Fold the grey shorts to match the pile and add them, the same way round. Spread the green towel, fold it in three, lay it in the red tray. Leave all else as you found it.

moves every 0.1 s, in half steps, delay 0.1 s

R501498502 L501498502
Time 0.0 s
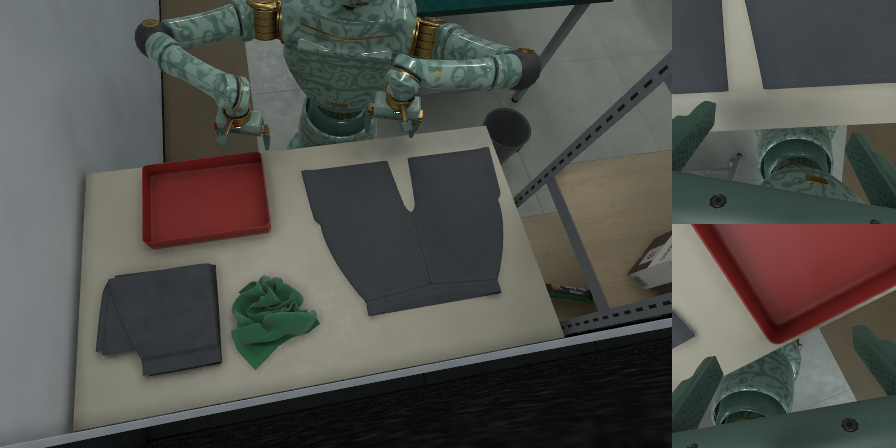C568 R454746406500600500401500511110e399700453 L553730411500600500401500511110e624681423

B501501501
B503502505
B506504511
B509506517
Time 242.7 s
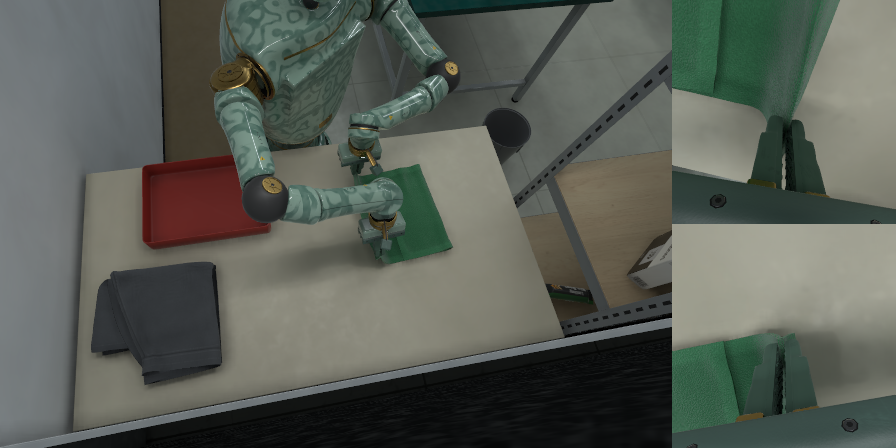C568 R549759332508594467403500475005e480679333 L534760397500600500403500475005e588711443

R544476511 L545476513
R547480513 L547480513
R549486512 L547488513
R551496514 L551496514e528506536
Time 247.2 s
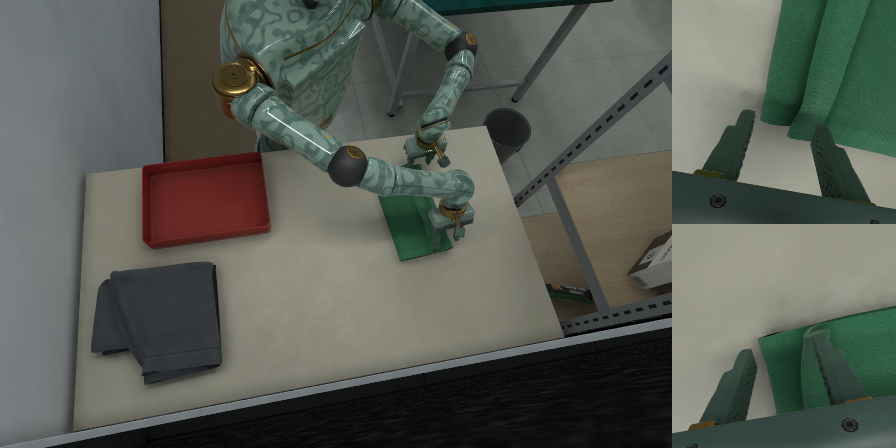C568 R599768345515594469403507475049e521695362 L583769410506600502403506475049e607718475

hold
hold
R481508497501500496489 L480508495500500494489
R461516494502500491477 L461516492501500489477
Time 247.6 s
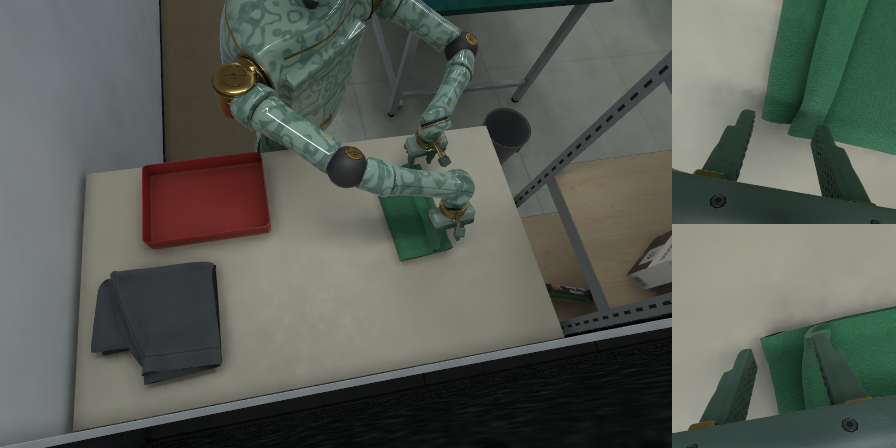C568 R599768345515594469403507475049e521695361 L583768409506600502403506475049e607717475

R452520490502500491500 L454520489501500489500
R459518492502500491488 L460520490502500491488
R472518497502500493500 L472520495
R481520499 L483518496501500496500
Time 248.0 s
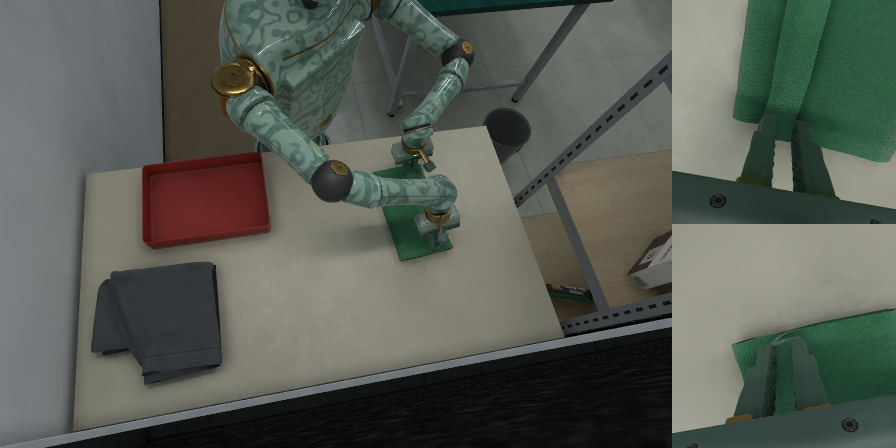C568 R591771343520593470404513475015e512694351 L576772407512599503404513475014e603719468

R490522501 L491520498
R496522501 L496522501
R500522500 L499522502
R500522500499500498500 L501520502
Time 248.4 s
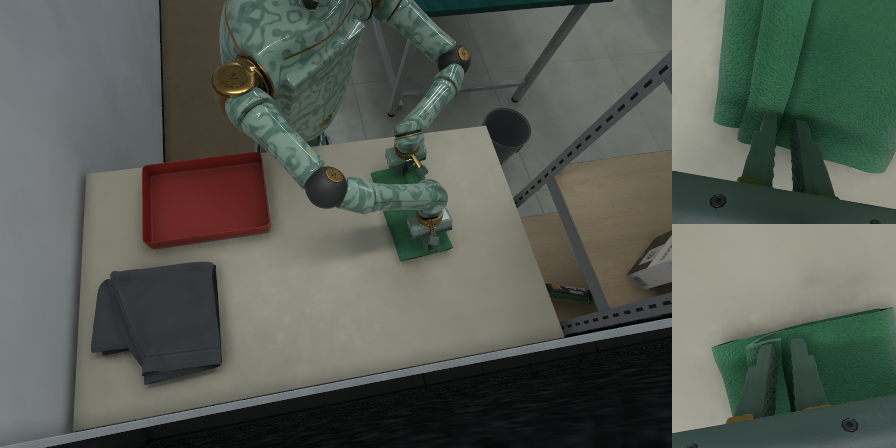C568 R588776343522593471404515475014e510696349 L572776407515599504404516475014e601721466

R498518501 L500516500
R498510501 L498512501
R500506500
hold
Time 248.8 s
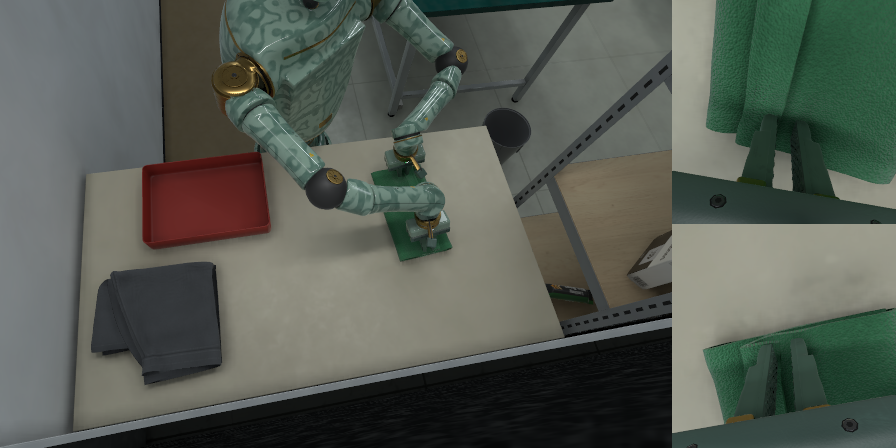C568 R588779343523593470404516475014e510699349 L572780407515599503404515475014e601723467

hold
hold
R501504502499500504500 L502508501499500504500
R505504503500500508505 L504508501500500506505
R507504502500500508500 L507508502498500509500
